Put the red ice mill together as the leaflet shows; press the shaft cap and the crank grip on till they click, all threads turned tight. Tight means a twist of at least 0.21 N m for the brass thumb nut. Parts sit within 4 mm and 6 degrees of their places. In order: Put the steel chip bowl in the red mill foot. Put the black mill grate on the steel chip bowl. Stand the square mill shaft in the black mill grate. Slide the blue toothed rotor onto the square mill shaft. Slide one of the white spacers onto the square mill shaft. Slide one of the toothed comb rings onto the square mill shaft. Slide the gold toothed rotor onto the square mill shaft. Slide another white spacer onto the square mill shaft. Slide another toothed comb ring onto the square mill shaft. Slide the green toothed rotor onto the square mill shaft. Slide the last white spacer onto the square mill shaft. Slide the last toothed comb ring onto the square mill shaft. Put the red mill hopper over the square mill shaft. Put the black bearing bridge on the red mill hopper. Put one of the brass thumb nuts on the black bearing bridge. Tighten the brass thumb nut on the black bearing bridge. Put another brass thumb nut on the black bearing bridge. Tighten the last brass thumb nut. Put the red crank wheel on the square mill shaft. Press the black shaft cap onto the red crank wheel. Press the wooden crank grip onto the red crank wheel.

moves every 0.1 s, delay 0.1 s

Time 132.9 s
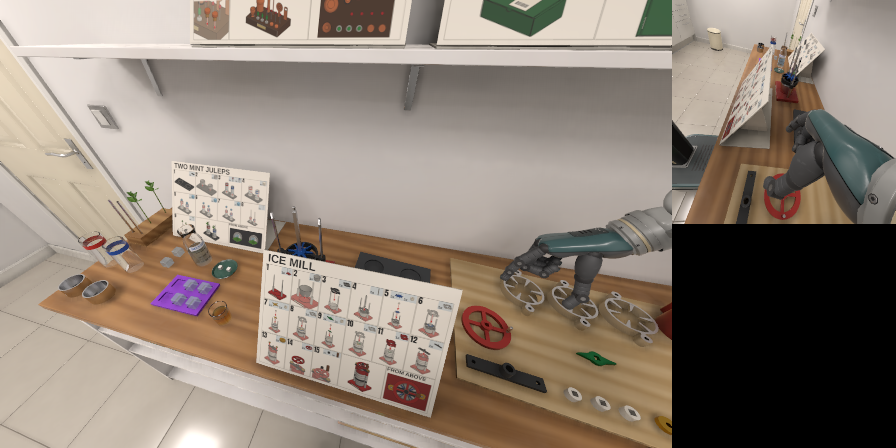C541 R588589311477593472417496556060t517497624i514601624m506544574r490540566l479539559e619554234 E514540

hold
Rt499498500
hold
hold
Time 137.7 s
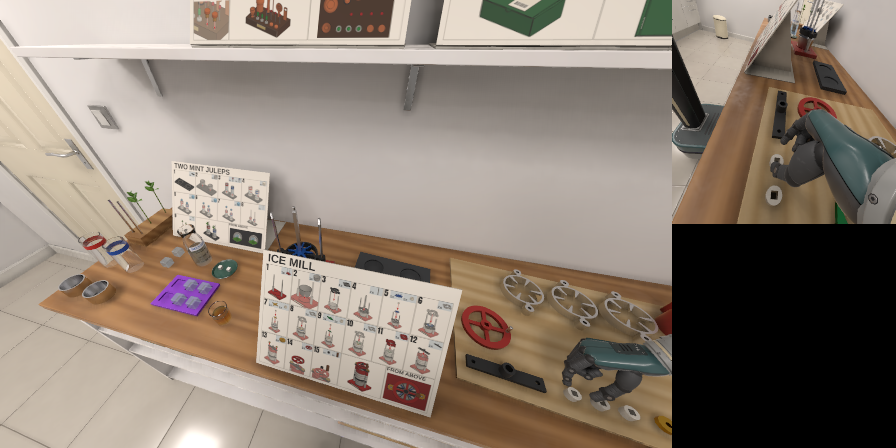C541 R627644287477593470417497555018t515524624i515570625m506543574r490540566l478539560e619568230 E514540

hold
hold
R500507499
R501515498500501500500
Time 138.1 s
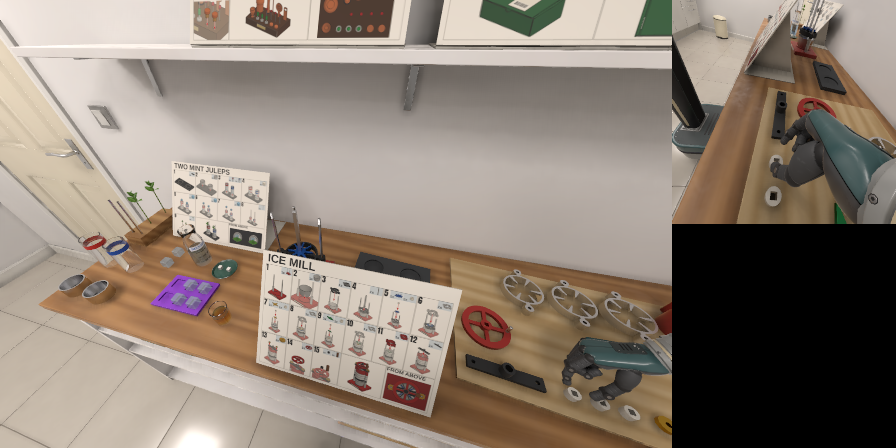C541 R627643287477593470417497555018t515524624i515570625m506543574r490540566l478539560e619568230 E514540

R500518498
R499515499
R499509499
hold
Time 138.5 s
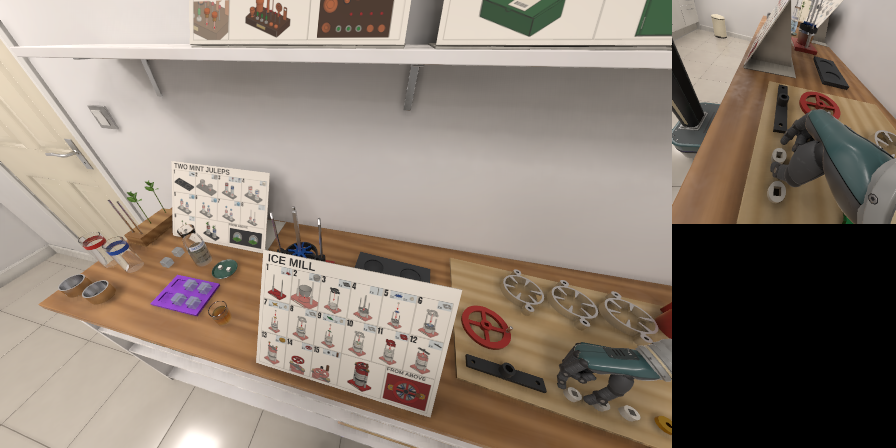C541 R628650286476593470417497556018t515524624i515570625m506543574r490540566l478539560e618571233 E514540

hold
Rt500503500i500498500
Rt500505500i500496500
Rt500505500
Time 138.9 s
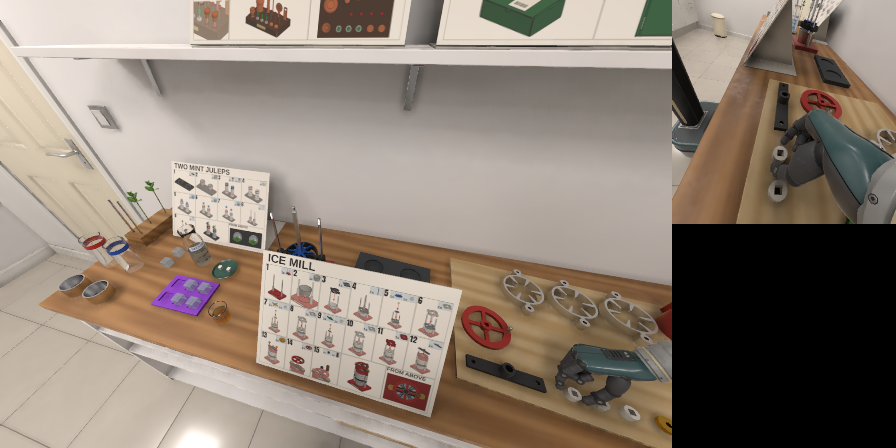C541 R628651286477593471417497556017t515524624i515570625m506543574r490540566l478539560e618571233 E514540

Rt500505500i500496500
Rt500504500i500496500
Rt500502500i500496500
Rt500503499i500497499r500500499l500500499
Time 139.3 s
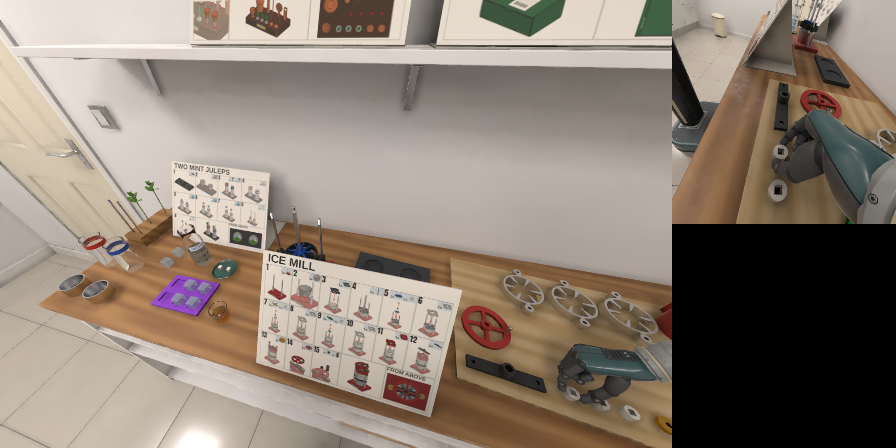C541 R628651286477593471417497556010t515529625i515566626m506543574r490540566l479539560e618571233 E514540

Rt501507498i501493498m500500497r500500497l501500498
Rt501512497i501490497l501500497
R498500500m500500497r500500497
Ri501489497m500500497r500500497l501500497
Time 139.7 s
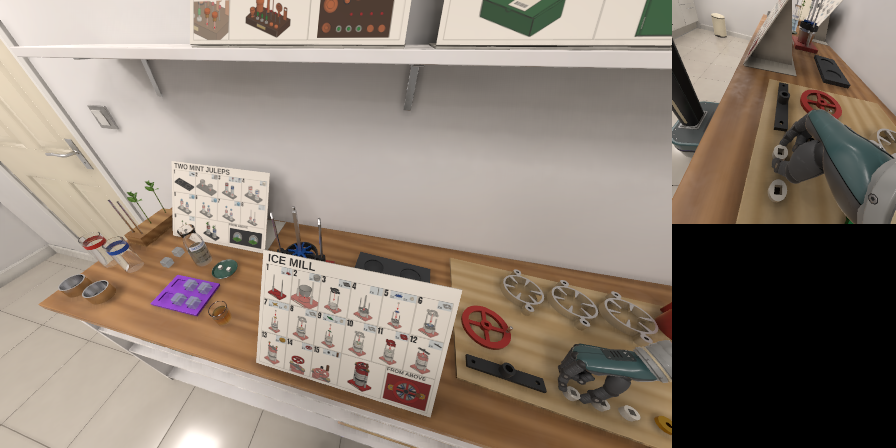C541 R628651286477593471417497556009t515530624i516565625m506544572r490540564l479539558e618571233 E514540

Rt500511497m500500497r500500497
R499500499t500507498i501492498m500500497r500500497l501500498
Rt500504499i501495499m500500497r500500497l500500498
Rm500500497r500501498l500501498
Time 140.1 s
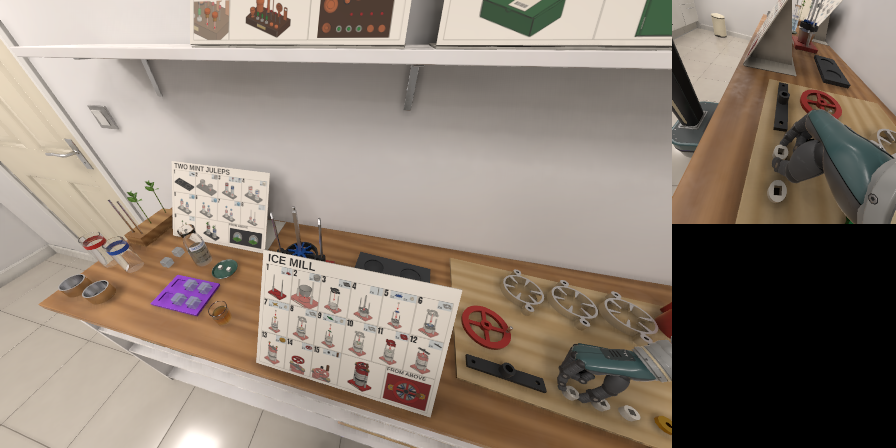C541 R628651287477593471417497556008t515531624i515565625m507544569r490540561l479539555e618572233 E514540

Rt500506499i501494499m500501498
Rt500508498i501493498m500501498l500501499
R498498499t500509498i501492498r500501499l500501499
R498494499t500510497i501490497m500500498r500501498
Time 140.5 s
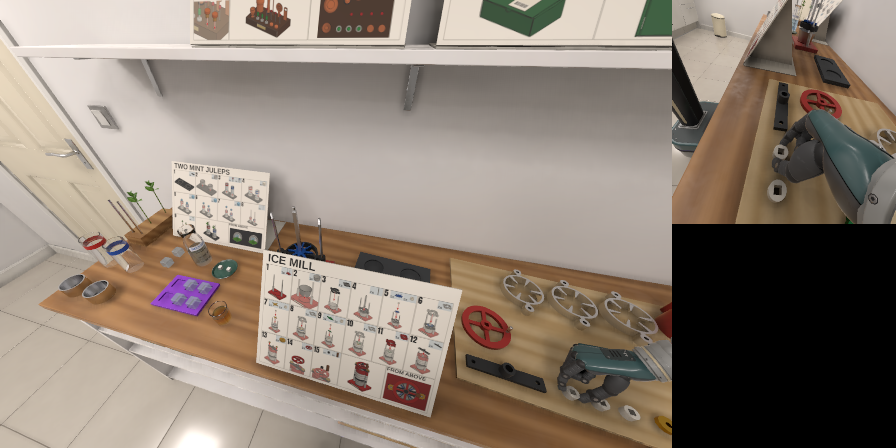C541 R628651287477593471417497556009t516530624i515565625m507544566r490541559l479540553e618572233 E514540

R499487499t500508498i501492498m500500498l500501499
R499482499t500505499i501495499m500500499r499501499
R498481499m500500501r499501500
R498483499m500500502r500500501l500499501
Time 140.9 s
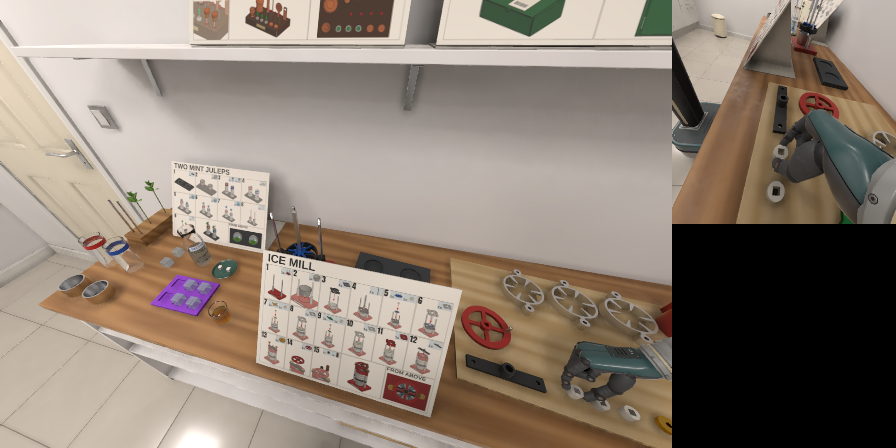C541 R628647287477593471417497556009t515530624i515565625m507545563r490542557l478541552e618570231 E514540

R499489500m500500503r500500502
hold
hold
R498499499
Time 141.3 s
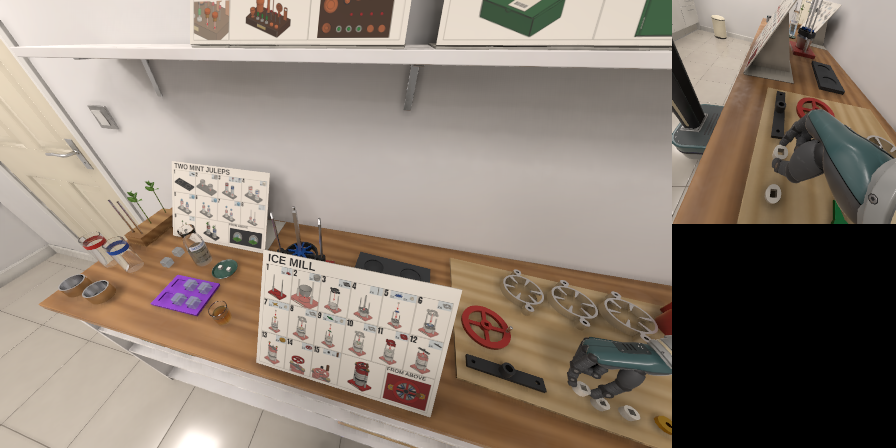C541 R628642287477593471417497556010t515530625i516565625m507545566r490542559l478540553e619568230 E514540

hold
hold
hold
R498488499e502494502
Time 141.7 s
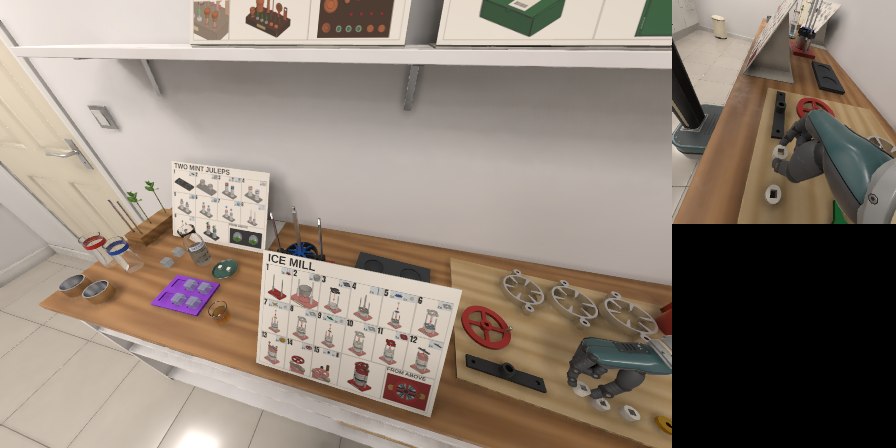C541 R628642287477593471417497556010t515530625i516565625m507545567r490542559l478540553e619568230 E514540

R496476501
R488465506
R476462511499499500500
R463466518
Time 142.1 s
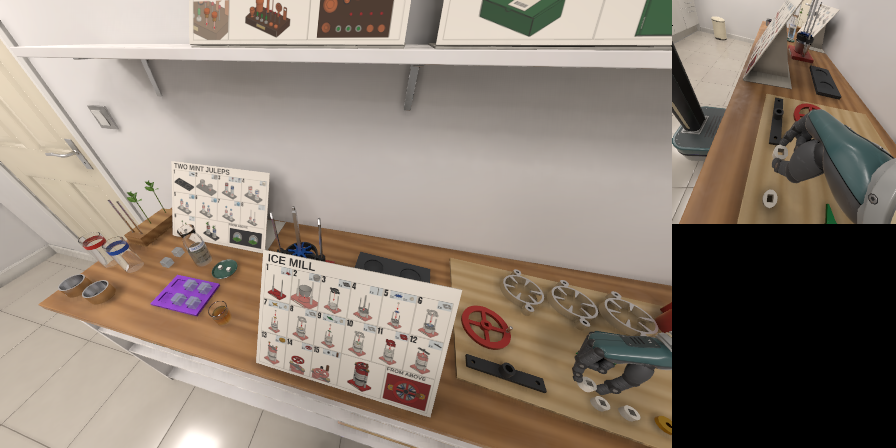C541 R626635288477593471417497556010t515530625i516565625m507545567r490542559l478540553e619564227 E514540

R454474523500499500500
R450480525500499500500
R449481526500498500500l501500501
R448481526i500495499e500496515
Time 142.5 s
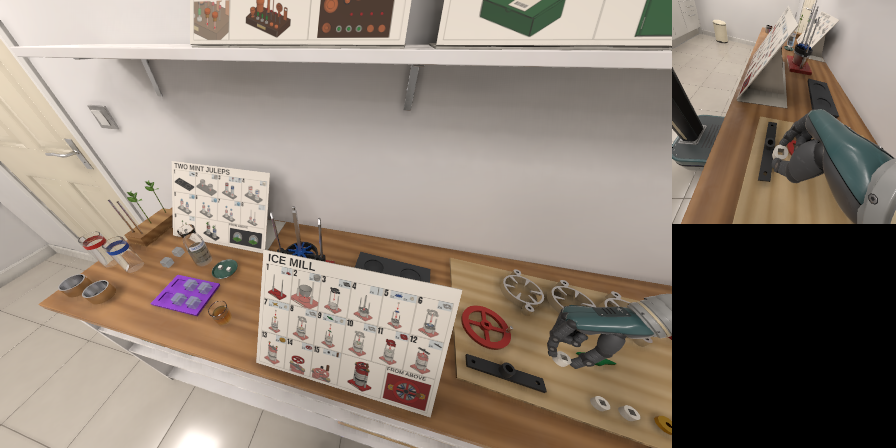C541 R609623296477593470416497554010t515530625i516565625m507545567r490542559l478540553e620561226 E514540

R448481525
R449481525500499500500
R448481525t501506498i501494498
R448481526500499500500t501505499i501495499
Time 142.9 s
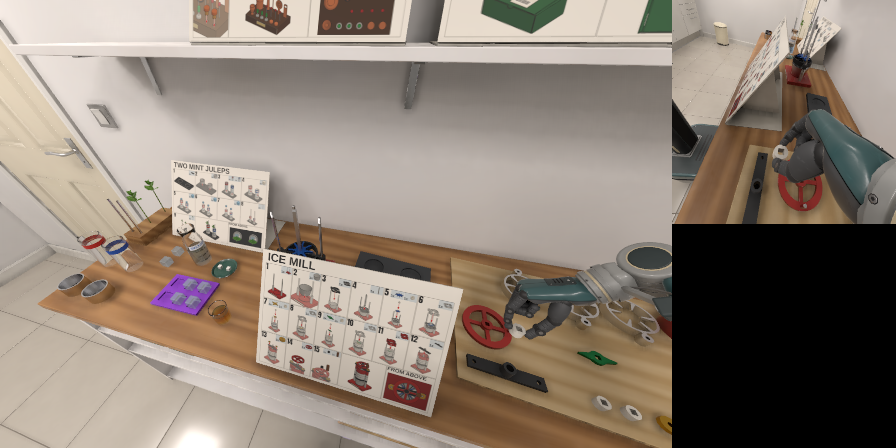C541 R589615307478592469415498553010t515530625i515565625m507545567r490542559l479540554e619559232 E514540

R449481525501499500500
R449481525t500505499e493497530
R449481525500499501500e491494533
R448481525500499501500e488492538
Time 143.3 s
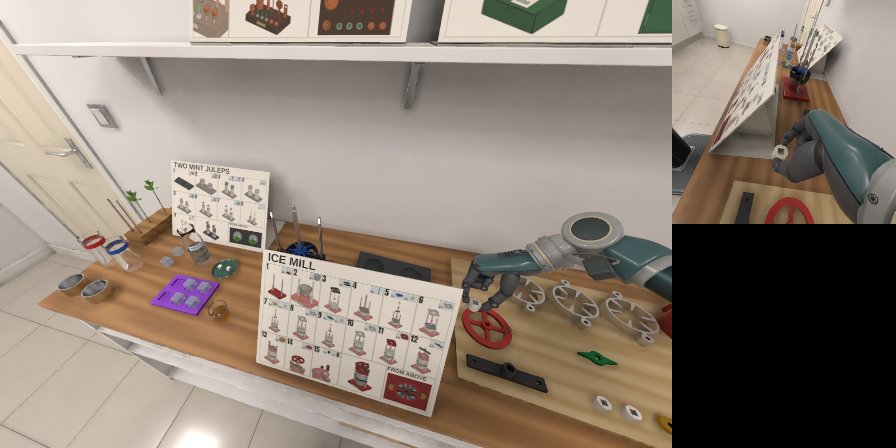C541 R568608318479593469414498551010t515530625i516566625m507545567r490542559l479540554e617559244 E514540

R448482525500498500500
R449481525
R449481525
R449481525500499500500
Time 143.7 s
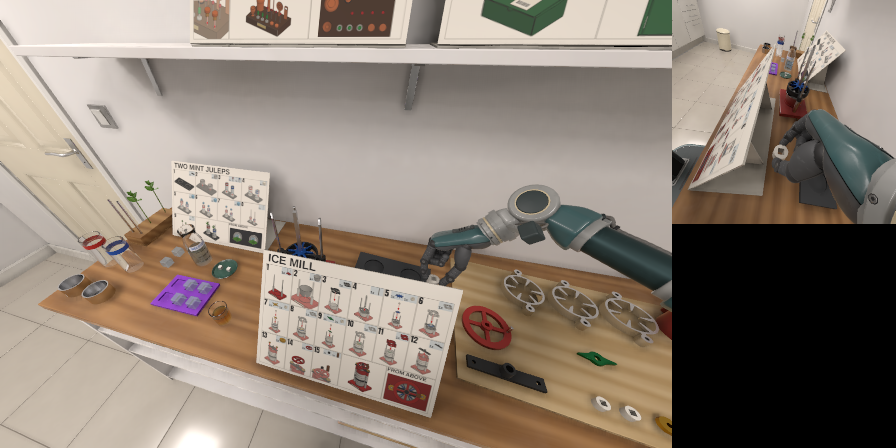C541 R548601328480592468413498549010t515530625i516566625m507545567r490542559l479540554e611556260 E514540

R448481525e474490539
R448481525501499500500e471489539
R449481525501499500500e469488536
R449482524i500494498e466490535
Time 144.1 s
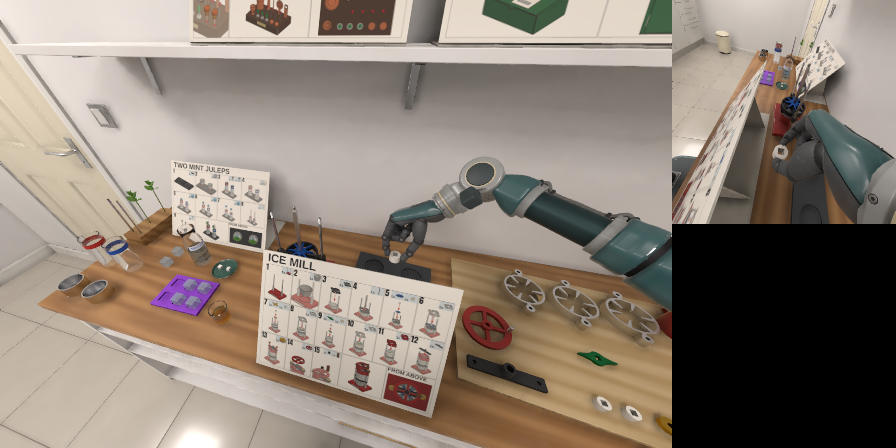C541 R527593339480592467412498548010t515530625i516566625m507545567r490542559l479540554e600552276 E514540

R449482525500499500500i500495499e462491534
R448481525i500494499e458490533
R448481525500499500500i501495499e455491530
R449482524500498500500t500506498i501493498e451491528
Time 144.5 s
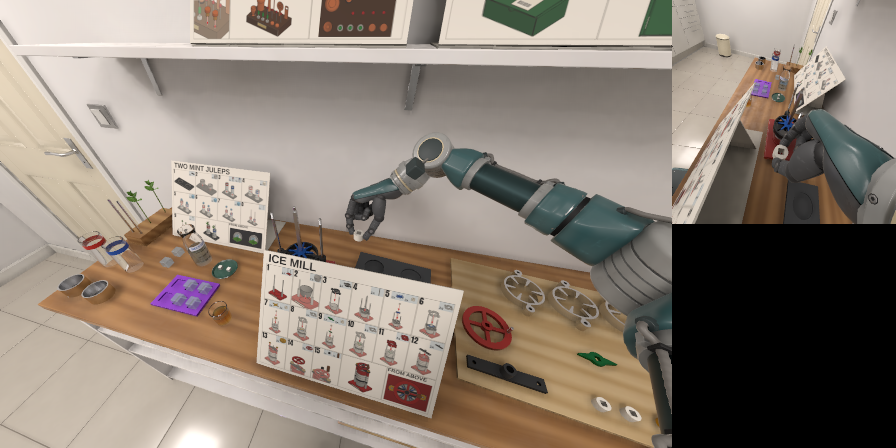C541 R507586349481592467412498547010t515530625i515566625m507545567r490542559l479540554e585548290 E514540

R449481524t500507498i501492498m500500499r500500499l500501499
R449481525501499500500t500509498i501492498m500500498r500500498
R449483524t500510497i501491498m500500497l500501498
R451486523500499500500t501511497i502490497r500501498
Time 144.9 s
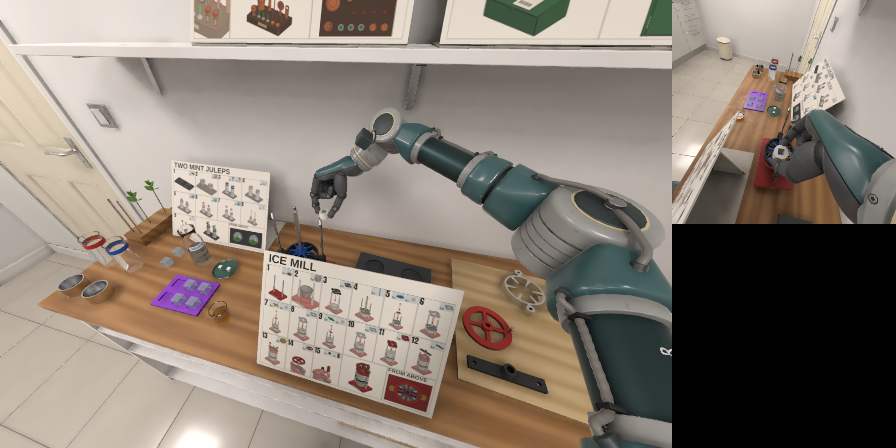C541 R486578360482592466410499545009t515530624i515565625m507545566r490542558l478541553e563544301 E514540

R455489522t501511497i502489497r500501498
R468500515
R483512506501500500500l500500499
R496514501t501509498i501491498m500501499
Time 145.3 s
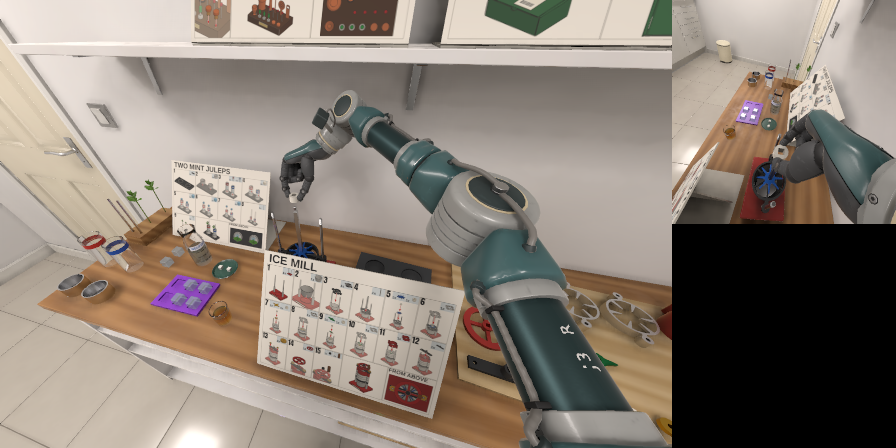C541 R469574369482592466410499543009t515531624i516565625m507545563r490543556l478541551e537543305 E514540

Rt500506499i500494499
R500501499t500504499i500495499m500500501r500500501l501500501
R499500498m500499503r500499502l501499502
hold
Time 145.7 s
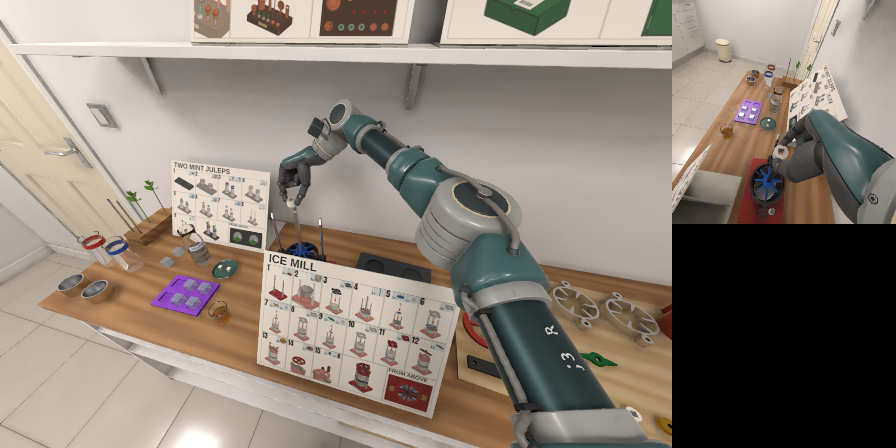C541 R468577370482592466410498543010t515530625i515565625m507545563r490543556l478541551e535545305 E514540

Rr500499502l500499502
hold
hold
hold
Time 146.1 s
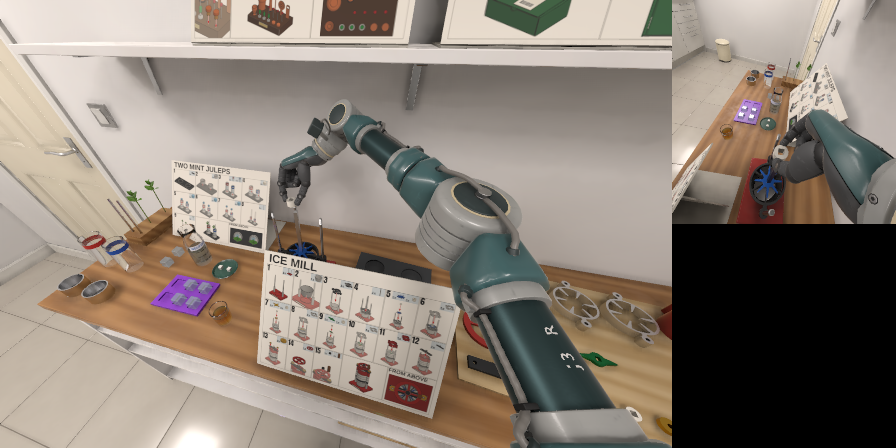C541 R467577370482592466410498543010t515530624i515565625m507544565r490542559l478540553e535545305 E514540

hold
R501500497
hold
Rm500500501
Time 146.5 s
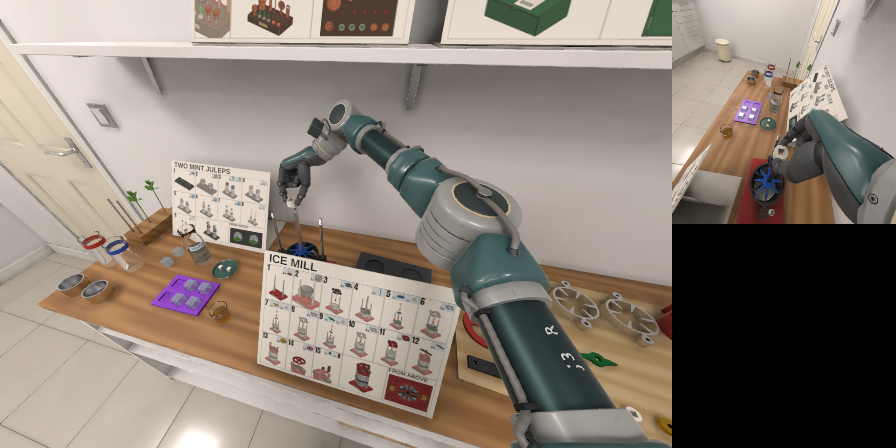C541 R468577369482592466410498543010t515530624i515565625m507544565r490542559l478540554e536545305 E514540

R500500498
hold
hold
R501500499501497500500
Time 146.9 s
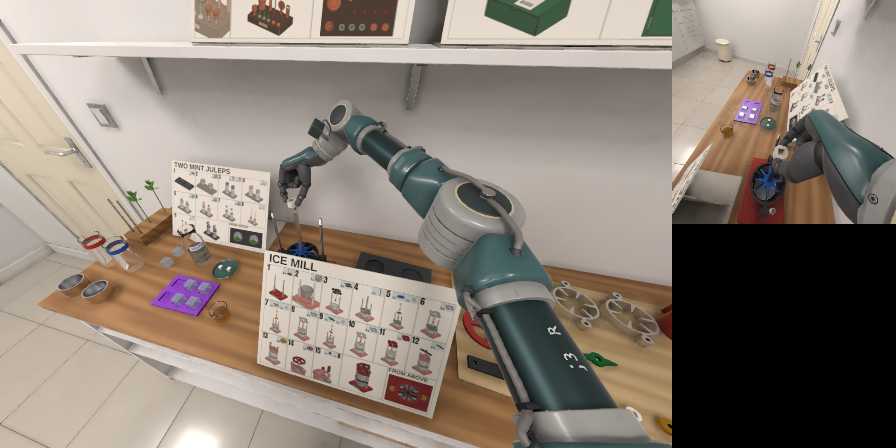C541 R468578369482592466410498543010t515530624i515565625m507544566r490542559l478540554e536546305 E514540

R502500499501494501500
R502500499501493501500
R502501498501493501500
R502500498501495500500
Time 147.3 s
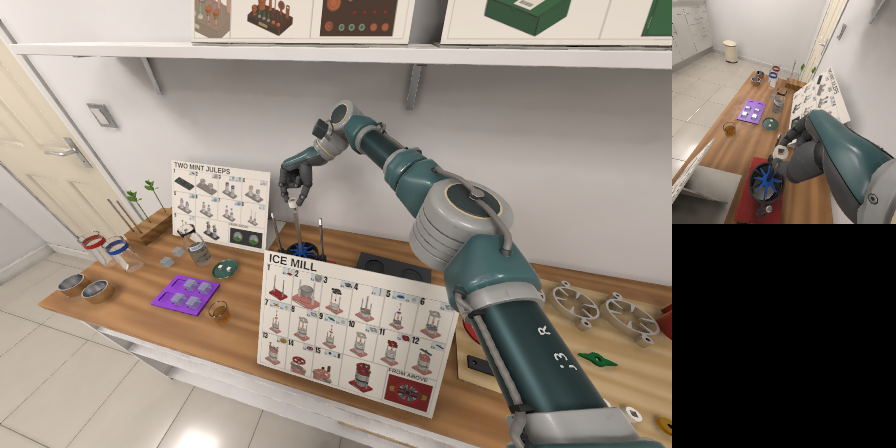C541 R469578370484593466407497538010t515530624i515565625m507544566r490542559l478540554e532546305 E514540

hold
R500499497500499500500
R500500497
hold
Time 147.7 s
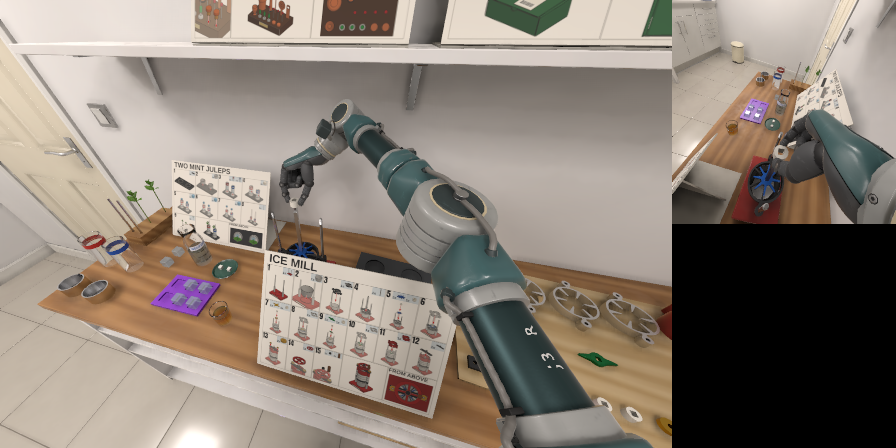C541 R469578370485593466406497533010t515530624i515565625m507544566r490542559l478540554e529546305 E514540

hold
hold
hold
hold
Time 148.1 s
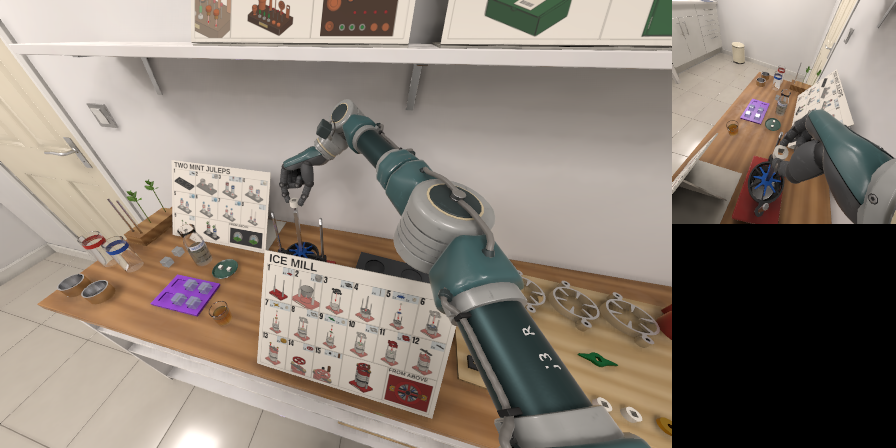C541 R469578370485593466406497533010t515530624i515565625m507544566r490542559l478540554e528546305 E514540

hold
hold
R500500496500502500500
R500501496500503500500
